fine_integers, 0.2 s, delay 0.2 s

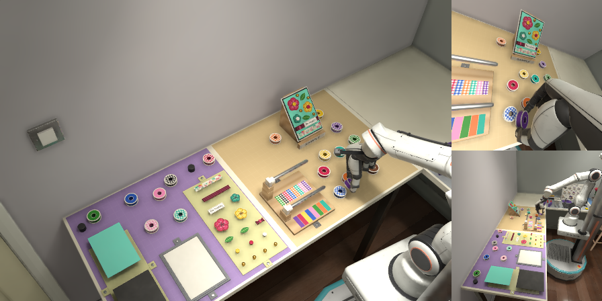R 417 6 878, -26 11 -96, 84 -46 -28, 25, tips 22 34 176, 21 97 178, 9 64 90, -14 60 80, -31 60 72. Base. Camera -227 791 2147, 58 -27 -77, -43 -90 0
41728,569,87782,-24984,-14821,2468,2477,2167,3446,17649,2144,9706,17821,908,6400,8963,-1406,6048,7973,-3115,5962,7200,0,0,0

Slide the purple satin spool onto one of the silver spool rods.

43189,2054,88320,-22388,-15585,-348,933,2246,4463,17467,2271,8680,17608,910,6411,8966,-1424,6079,7952,-3061,5960,7184,-1,-2,0
